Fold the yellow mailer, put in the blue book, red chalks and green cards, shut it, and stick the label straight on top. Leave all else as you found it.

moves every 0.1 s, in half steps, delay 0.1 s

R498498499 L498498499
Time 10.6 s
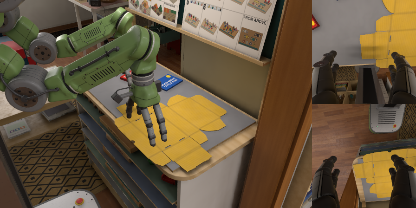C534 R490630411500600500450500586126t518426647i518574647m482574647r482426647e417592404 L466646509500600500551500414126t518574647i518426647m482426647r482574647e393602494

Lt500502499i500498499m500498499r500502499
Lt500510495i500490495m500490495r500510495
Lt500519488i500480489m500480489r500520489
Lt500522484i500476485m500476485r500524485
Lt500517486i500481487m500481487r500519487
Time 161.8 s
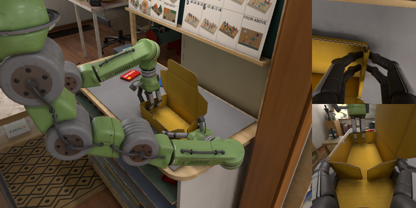C534 R521670454450528582585500552126t518423644i518576645m482575645r482428647e485622384 L490669493500600500437500578005t519512646i518492645m482488645r482508645e418619466

R496500501t500505501i500492503m500490503r500511503
Rt500505502i500490504m500489504r500512504
Rt500503501i500492503m500490503r500510503
Rt500498499i500496501m500494502r500506502
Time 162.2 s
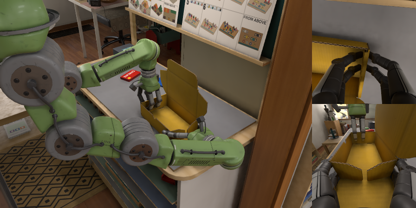C534 R521670454450528582585499552126t518427645i518575645m482573646r482429647e485622384 L490669493500600500437500578005t519512646i518492645m482488645r482508645e418619466

Rt500496498i500500501m500497501r500503501 L501498498
Rt500495498i500501499m500499500r500501500
Rt500496499i500499501m500503500r500499500
Rt500501501i500499501r500495498 L501500498
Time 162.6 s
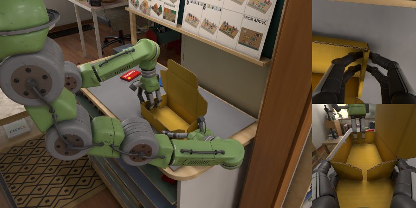C534 R521670454450528582585500552126t518421643i518577644m482576645r482427647e484622384 L490669493500600500437500578005t519512646i518492645m482488645r482508645e418619466

Rt500502502r500495498 L499504498
hold
Ri500496502r500499500
L498498499
Rt500502501m500499500
Ri500495503
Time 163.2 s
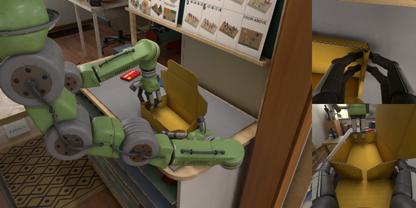C534 R521670454450528582585500553126t518422645i518579644m482577645r482423645e485622384 L490669493500600500437500578005t519512646i518492645m482488645r482508645e418619466

hold
Rt500502501i500494503
hold
Rt500503501i500493503 L498500499
Ri500493503 L501504498
Ri500493503 L501506498
Rt500502501i500492503 L499508498
R498500501 L499510498i500510496m500510497
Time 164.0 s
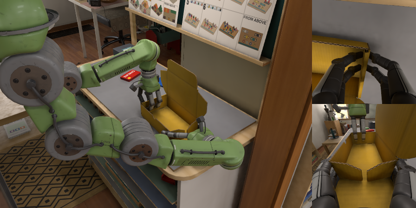C534 R521670454450528582585500552126t518423645i518578645m482577645r482423645e485622384 L490670493501600501437500578005t519512646i518492645m482488645r482508645e418619466

Ri500492503 L499514498
L499516498
L499518498
Ri500492503 L499520498
Rt500503502 L499522498i500511495m500511495
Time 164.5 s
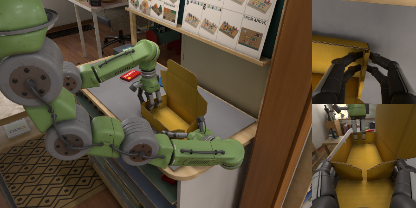C534 R521670454450528582585500552126t518423645i518577645m482577645r482423645e485621385 L490670493501600501437500578004t519513645i518492645m482488645r482508644e418619466

L499526498
L498528499
hold
hold
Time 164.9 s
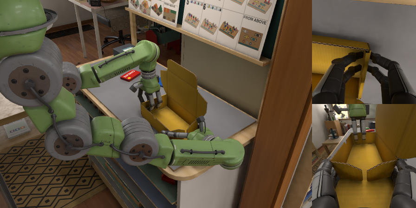C534 R521670454450528582585500553126t518423646i518577645m482577645r482423645e485621385 L490670493501600501437500578004t519513646i518493644m482489644r482509644e419620466

hold
Ri500497501m500497502r500505501 L498520499499504502500t500494498i500506498m500506498r500493498
Rt500502500i500499500m500491501r500511501 L499514498499508502500t500499500i500502500m500502500r500498500
Rt500505502i500495502m500496502r500504502 L499510498498510501500t500501500i500499500m500499500r500501500
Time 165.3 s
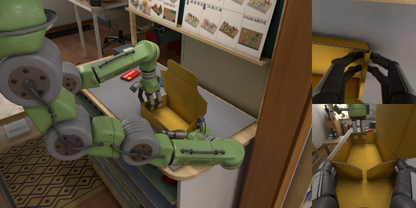C534 R521670454449528582585500553126t518424646i518577644m482575646r482428646e485621385 L491670493501600501439500579005t519514646i518493644m482489644r482510645e419620466

Rt500513504i500482506m500487504r500512504 L499504498498510501500t500501500i500499500m500498500
Rt500520506i500471508m500476507r500525507 L499494498500510500500t500502500i500498500m500497500r500500499
Rt500521505i500469507m500472506r500532506 L499488498500510500500t500502500i500498500m500497501r500501500
Ri500472506m500472506 L504490501500508500500t500503499i500497499m500497500r500501499
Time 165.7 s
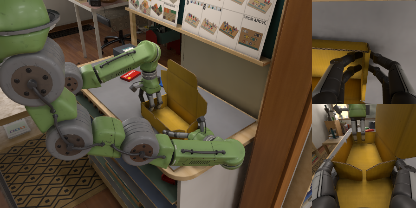C534 R522670454449528582585500553126t518429647i518572646m482572647r482429647e485621384 L491670493500600500445500584011t519517646i518489645m482486644r482515646e419619466

Ri500472506 L508494507m500499500
Rr500531505 L512498508t500501500i500499500r500498498
L512500508
Rr500529505 L512500508r500497499
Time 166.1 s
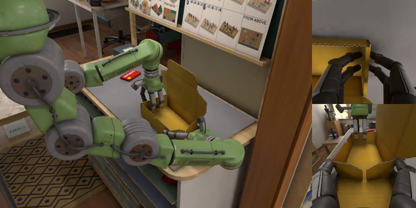C534 R521670454450528582585500553126t518430647i518572646m482572647r482430647e485622384 L493670494500600500446500584015t519519646i518488644m482485644r482516645e422618467

L510500507
L512498508r500496499
L510500507
L507498504
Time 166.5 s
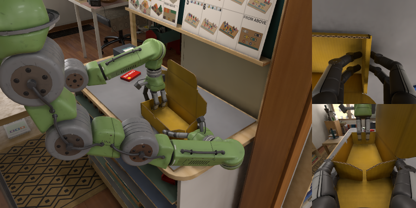C534 R521670454450528582585500552126t518430647i518572646m482572647r482430647e485622384 L496670496500600500446500584015t519518646i518488644m482485644r482516645e424617469

Lr500495499
hold
Lr500495498
Rt500513504i500479506m500479505r500522505 Lt499499501i500497503m500497503r500501501
Rt500504501i500493502m500493502r500507502 L498500501t499497501i500499503m500500503r500503502
Rt500499500i500500501m500501500r500499500 L497500503t500496501i500501502m500501502
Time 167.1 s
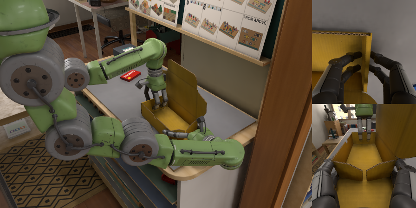C534 R521670454450528582585500552126t518429647i518572646m482572647r482430647e485622384 L496670496500600500446500584016t518518646i518486646m482484646r482517646e425617469

Rt500499500i500500501r500499500 L496500505500502500500t500495500i500505500m500505500
Rt500499500i500500501m500501500r500499500 L496500505t500500499i500500499m500506500r500501500
Rt500499500i500499501m500501500r500499500 L496500507m500506500
Rt500498499i500499500m500502499r500498499 Lt500496499i500505498m500504498r500495498
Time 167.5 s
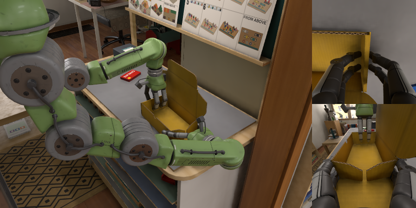C534 R521670454450528582585500553126t518426646i518577645m482575646r482427647e485622384 L496670497500600500447500585013t518515646i518487647m482487647r482519647e425617469

Rr500498499 L496500505500502500500t500490498i500513496m500511495r500487496
Lt500486495i500519492m500517491r500481493
Rm500499500 Lt500487494i500518492m500518491r500483493
Ri500499501m500499500 Lm500516492r500486494
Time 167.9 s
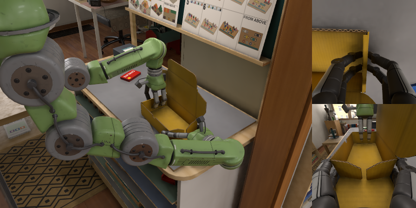C534 R521671454449528582585500553126t518424645i518577645m482576645r482425646e485622385 L496670498500600500448500585004t518511646i518491645m482491645r482511645e425617469

Lr500487494
Rt500501500
Rt500502501m500501500
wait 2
Ri500498501
Rt500499499i500500499m500501499r500498499
Rt500492495i500507496m500507496r500492496
Rt500487491i500511492m500510493r500489493
Rt500490494i500509494m500508495
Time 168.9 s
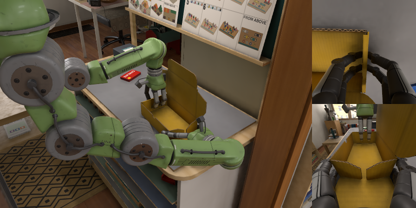C534 R521670454449528582585500553126t518419642i518581643m482580643r482420643e485622385 L496670498500600500448500585004t518511646i518491645m482491645r482511645e425617469

Rt500496498m500505497
Li500517492m500515493
hold
hold
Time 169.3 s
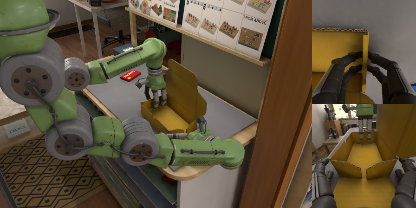C534 R521670454449528582585500553126t518413638i518587638m482587639r482414639e485622385 L496670498500600500448500585004t518511646i518491645m482491645r482511645e425617469

hold
Ri500500501
R499498498
R503496490498500499500
R507496481497502497500i500499500
R515494469495502496500
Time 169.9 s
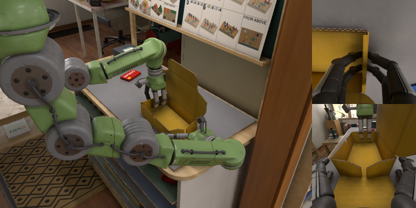C534 R522670453450529582585500552126t518413639i518587639m482587639r482413639e485621384 L496670498500600500448500585004t518511646i518491645m482491645r482511645e425617469

R520492460493500496500 Lm500514494r500486494
R524492455491500495500
R520490454489502495500 L498498499
R509480448486502492500
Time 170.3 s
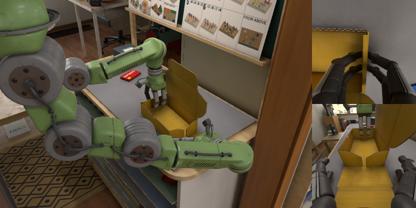C534 R528669444452536580586500551126t518413639i518587639m482587639r482413639e486619380 L496670498500600500448500585004t518511646i518491645m482491646r482511645e425617469

R497472447482500491500
R485464446481498488500
R478460448479498488500
R477464456482498491500
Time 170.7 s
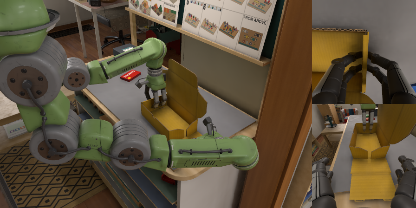C534 R526663432456550575586499551126t518413639i518587639m482587639r482413639e478616376 L496670498500600500448500585004t518511646i518491645m482491646r482511645e425617469

R482474470487498494500
R490486485
R495496494498498499500
R498498499
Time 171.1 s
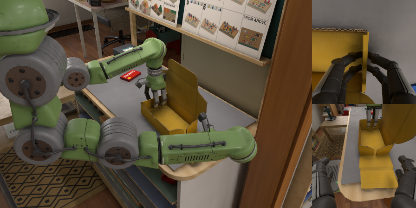C534 R524660427458556571586500551126t518413639i518587639m482587639r482413639e474614375 L496670498500600500448500585004t518511646i518491645m482491646r482511645e425617469

R498498501500500500500
hold
Lt500488494i500518491m500513494r500486493
R496496501501498498500t500504502i500498501m500496502r500502501
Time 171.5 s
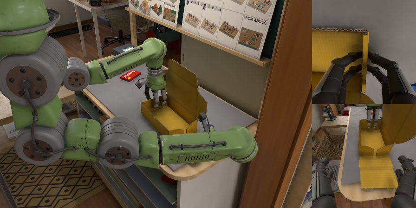C534 R524660428458556571586500551126t518413639i518587639m482587639r482413639e474614375 L496670498500600500448500585004t518511646i518491645m482491646r482511645e425617469

R487492511503492490500t500509506i500492505m500491506r500507505
R472484523506486479500t500512507i500489507m500488507r500511507
R456474537511478463500t500510506i500490507m500488506r500511507
R445466547513470454500t500509503i500490504m500488503r500512504
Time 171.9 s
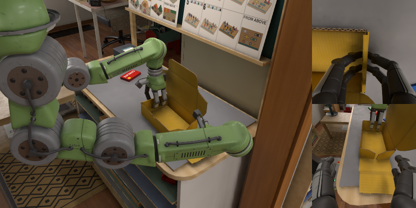C534 R519657432459559570580485559126t518425646i518578645m482576645r482423645e468616376 L496670498500600500448500585004t518511645i518491645m482491646r482511644e425617469

R439462551514464450500t500506501i500488502m500490501r500512502
R439462553514462450500t500505500i500488501m500488500r500511501
R441462554514460452500t500504500i500489500m500488500r500512500
R441462554513460454500t500505500i500489500m500488500r500511500
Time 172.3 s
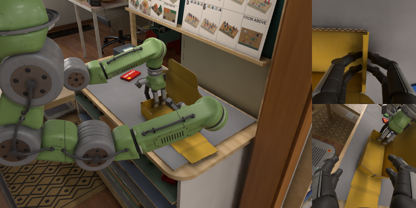C534 R507649443464566566550454573114t518432647i518563647m482560647r482438647e456618378 L496670498500600500448500585004t518511645i518491645m482491646r482511644e425617469

R441462554513460454500t500509500i500490500m500488500r500511500 Lm500512495
R439466553513460454500t500510500i500489500m500488500r500511500
R436480556513460454500t500509500i500489500m500488500r500511500
R431498559513460454500t500508500i500489500m500488500r500511500
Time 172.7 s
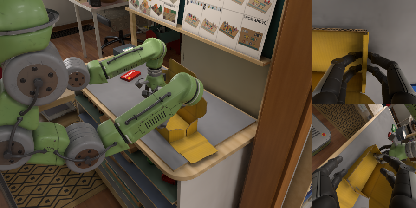C534 R494643454469572563509436577089t518444647i518549647m482546647r482452647e449621378 L496670498500600500448500585004t518511645i518491645m482491646r482511644e425617469

R430512563513462454500t500509500i500489500m500488500r500511500
R429520565513464456500t500509500i500489500m500495500r500512500
R429522565513466456500t500510500i500495500m500495500r500505500
R432524564512466458500t500510500i500495500r500505500
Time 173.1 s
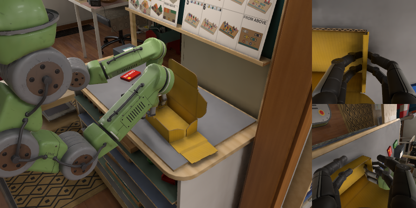C534 R480647467477575562467434567066t518455647i518537647m482536647r482464647e443628377 L496670498500600500448500585004t518511645i518491645m482491646r482511644e425617469

R442522564511472462500t500510500i500496500m500497500
R457520562508480467500t500501499i500496499m500496499r500504499
R472520561504488472500t500505499i500488498m500489498r500511498
R483518558503492476500t500501500i500499500m500499500r500501500
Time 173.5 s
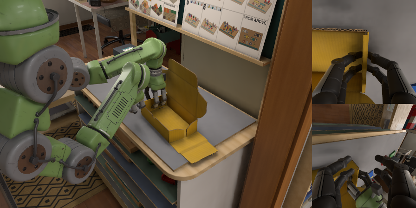C534 R470652480486576563441442556053t518463646i518531646m482530646r482469646e443631379 L496670498500600500448500585004t518511645i518491645m482491646r482511644e425617469

R496514549503496482500t500507499i500493499m500494499r500506499
R510508538503498488500t500502500i500504501m500505501r500495501
R521504529502500492500
R523504521502502494500
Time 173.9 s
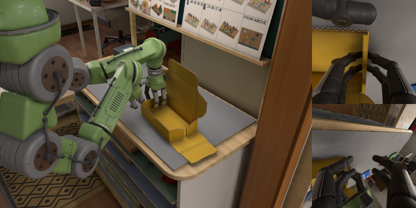C534 R472654489491576564434447553048t518467646i518531647m482531646r482469647e445632384 L496670498500600500448500585004t518511645i518491645m482491646r482511644e425617469

R519502514
R514500508501500498500
R507500504501500498500i500501500
hold
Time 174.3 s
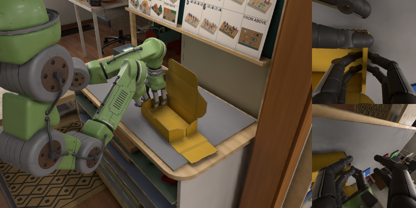C534 R475654492493576565433449553050t518467646i518532647m482532647r482467647e446632386 L496670498500600500448500585004t518511645i518491645m482491646r482511644e425617469

hold
hold
hold
R498504499
R498510499 Li500517492m500511496r500488495
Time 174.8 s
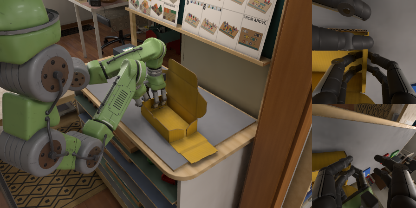C534 R475655492494576565433449554050t518467646i518533647m482532647r482467647e446632386 L496670498500600500448500585004t518511645i518491645m482491646r482511644e425617469

R498514499 Lt500489495i500516492m500510496
R498514499500502500500 Lr500489495
R499516498 Li500515493
R499518498 Lt500490495
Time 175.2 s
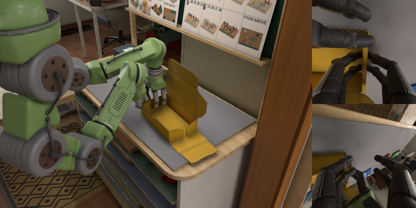C534 R475657492494576565433449554050t518467646i518533647m482532647r482471646e445633386 L496670498500600500448500585004t518511645i518491645m482491646r482511645e425617469

Rr500494501 Lm500509496r500490495
Rr500492502
Rr500490502
Rr500489502
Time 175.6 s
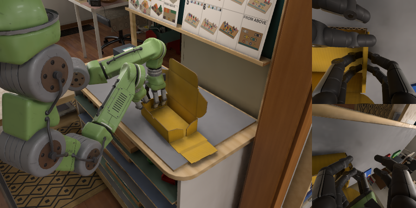C534 R475658492495576565433449554050t518467646i518533647m482532647r482473645e445633385 L496670498500600500448500585004t518511645i518491645m482491646r482511644e425617469

Rr500487502
Rr500486502
Rr500485502 Lt500490496i500513494m500508497r500491496
R499514498r500484503 Lt500491496i500512494m500507497
R499516498r500483503 Lt500492496i500511495r500493497
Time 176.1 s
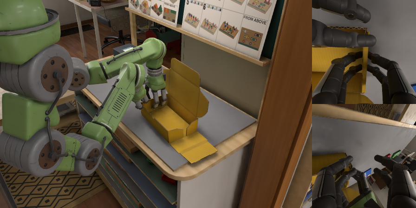C534 R475658492495576565433449554050t518467646i518533647m482532647r482472645e445633386 L496670498500600500448500585004t518511646i518491645m482491646r482511644e425617469

R499518498r500482503 Lt500492497m500506498
R499520498r500481503 L498498499t500493497i500510496r500494498
R499522498r500480502
R499524498r500478502 Lm500506498
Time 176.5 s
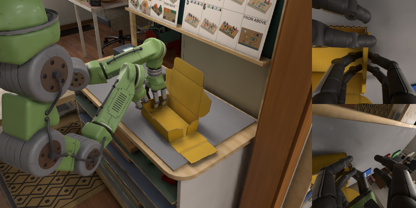C534 R475658492495575565433449554050t518467646i518533647m482532647r482473646e445633385 L496670498500600500448500585005t518512646i518491646m482490646r482512645e425617469

Rr500477502
Rr500476502
Rr500474502
Rr500473502
Rr500472502
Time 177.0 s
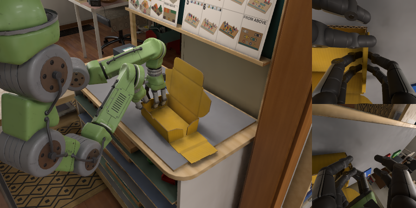C534 R475658492496575566432450554050t518467646i518533647m482532647r482473646e445633385 L496670498500600500448500585005t518512646i518491646m482490646r482512645e425617470

Rr500471502
Rr500470502 Lt500494498i500509496m500505498r500495498
R497526495r500469502 Lt500495498i500508496m500504498r500496498
R497530495r500468501 Li500507497
R497532495r500467501 Lr500497499
R497534495r500466500 Lt500496498i500507497m500504498
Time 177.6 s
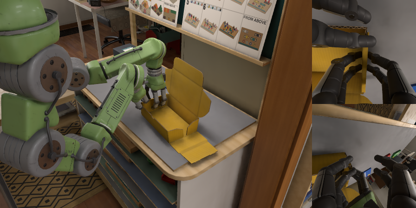C534 R475658492496575566432450554050t518467646i518533647m482532647r482472646e445633385 L496670498500600500448500585006t518512646i518490646m482490646r482512645e425617470

R497536495
R497538495r500465500 Lr500497499
R496542493496498507500r500464500
R496544493r500463499
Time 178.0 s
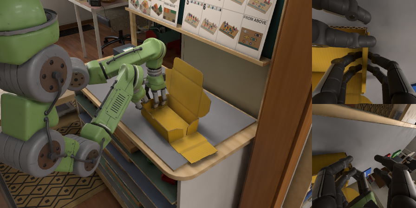C534 R475658492497575566431450553050t518467646i518533647m482532647r482472646e445633385 L496670498500600500448500585006t518512646i518490646m482490646r482512645e425617470

Rr500462499 Li500506498m500503499
Rr500461499
Rr500460499 Li500506497r500498499
Rr500459499 L500500500
hold
Rr500458498
Lt501495498i500508497m500505498r500495498
Rr500457498 Lt501491496i500514493m500511495r500490496
Rr500457497 Lt500488495i500518491m500515493r500486494
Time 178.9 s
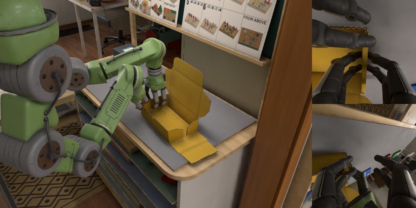C534 R475658492497575566431451553050t518467646i518533647m482532647r482471645e445634385 L496670498500600500448500585004t518511645i518491645m482490646r482511644e425617470

Rr500457497
Rr500456497 Li500518491
R498542493 L498502499
L500504500
Rr500456497 L500506500
L498510499
L500512500
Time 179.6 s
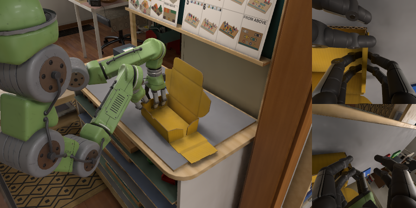C534 R475658493497575566431451553050t518467646i518533647m482532647r482470645e445634385 L496671498501600501448500585004t518511645i518491645m482490646r482511644e425617470

L500514500
hold
L498514499
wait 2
R500536492
R500526492
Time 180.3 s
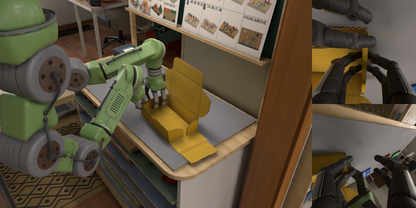C534 R475658493497575566431451552050t518467646i518533647m482532647r482470645e445633385 L496671498501600501448500585004t518511645i518491645m482490646r482511644e425617470

R500512492
R499498489
R496488484
R491480474498502508500r500465496 L498514499m500513495
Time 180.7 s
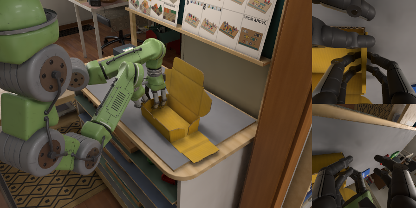C534 R473656492494576565432449552050t518467646i518533647m482532647r482457648e445633386 L496671498501600500448500585004t518508644i518488646m482491645r482511644e425617469

R479480465497502510500r500473496
R472484452496504513500r500481496 Lt500494497i500520492m500514493r500488495
R486486442496506522500r500504500
R507480433496510528500r500526502
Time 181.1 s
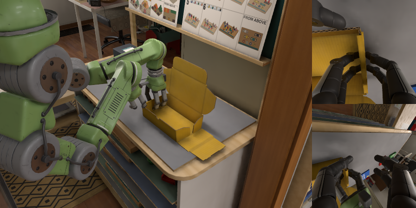C534 R470652483488576564438444555050t518467646i518533647m482532647r482436645e443632380 L497671497501600500447500585004t519508644i518488646m482492645r482512644e425617469

R515482440497510526500r500529502
R513486456496506520500r500522501 Lt500492497i500518493m500513494r500487495
R507494477
R502498492499502504500r500505500
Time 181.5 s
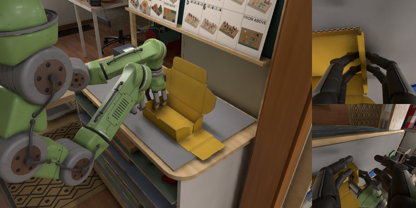C534 R472649473481575563449437559050t518467646i518533647m482532647r482465647e442630376 L497671497501600500448500585004t519508645i518488646m482492645r482512644e425617469

hold
R499500502
hold
hold
Re506514508
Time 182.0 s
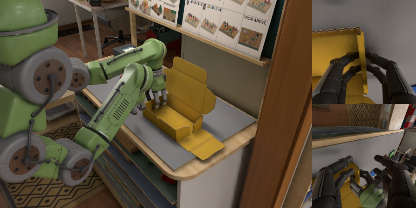C534 R472649473481575563449437559050t518467646i518533647m482532647r482466647e442630376 L497671497501600500448500585004t519508645i518488646m482492645r482512644e425617469

R499502502
hold
R499502502
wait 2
R512496489498506508500t500495500i500506500m500506500r500495500
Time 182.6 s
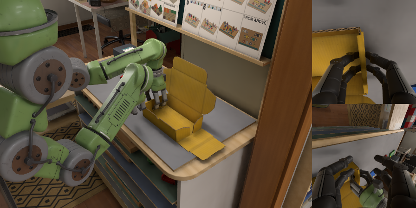C534 R473649473481575563449437559050t518467646i518533647m482532647r482466647e442631376 L497671497501600500448500585004t519508645i518488646m482492645r482512644e425617469

R525490472494514519500t500489500i500512500m500512500r500489500e506496500
R542484454493524531500t500484500i500516500m500516500r500484500e510490503
R554480443491530539500t500483500i500518500m500518500r500482500
R560478438488532542500t500483500i500518500m500518500r500482500
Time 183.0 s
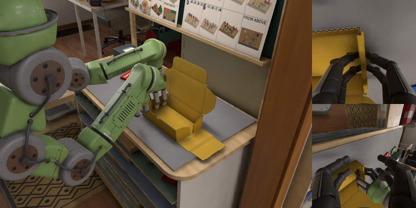C534 R479647466477574563468433567077t518453647i518546647m482546647r482454647e444628377 L497671497500600500448500585004t519508645i518488646m482492645r482512644e425617469

R560482436486532542500t500484500i500518499m500518500r500482499
R562488437485534544500t500482499i500518499m500518499r500482499
R563500439487538546500t500486499i500518497m500518497r500483497
R562516443486540548500t500484495i500517494m500518494r500483494
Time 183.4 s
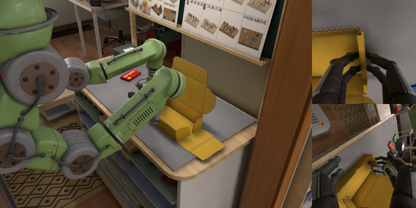C534 R492643453469571563506436576124t518430646i518570647m482569647r482430647e449622377 L497671497501600500448500585004t519508645i518488646m482492645r482512644e425617469

R559528446486540548500t500485493i500517491m500517491r500483491
R559534448488540549500t500486491i500514491m500514491r500486491 Lt499492496m500512495
R559536448486540548500t500491493
R559538448486538548500i500504497
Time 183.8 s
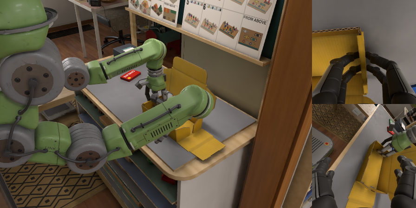C534 R505649442463565566549453573126t518412638i518589637m482588638r482412638e457619377 L497671497501600500448500585004t519508644i518488646m482492645r482512644e425617469

R558536450484538547500
R558536450484538549500
R557536454486534548500
R552540480495524540500
